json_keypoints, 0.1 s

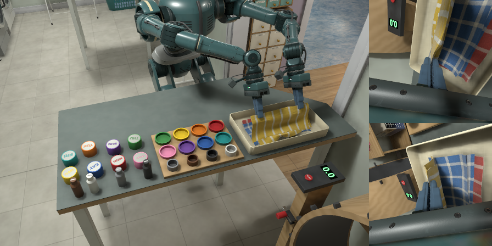R 669 -33 100, 56 -10 -82, -81 13 -57, 2. L 696 138 98, 55 -9 -83, -82 14 -56, 3. Base. Camera 1301 -645 822, -67 32 -67, 45 89 -2
{"right": {"points": [602.7, -20.6, 199.4, 678.5, -34.3, 106.8, 660.4, -31.4, 94.2]}, "left": {"points": [630.2, 149.5, 197.6, 687.0, 139.9, 91.7, 705.7, 136.6, 104.5]}, "base": [0.0, 0.0, 0.000]}

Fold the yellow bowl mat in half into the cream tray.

{"right": {"points": [595.0, -19.7, 191.7, 667.2, -32.5, 96.2, 650.2, -29.7, 85.1]}, "left": {"points": [623.5, 150.6, 190.8, 678.0, 141.8, 83.8, 695.2, 138.7, 94.8]}}
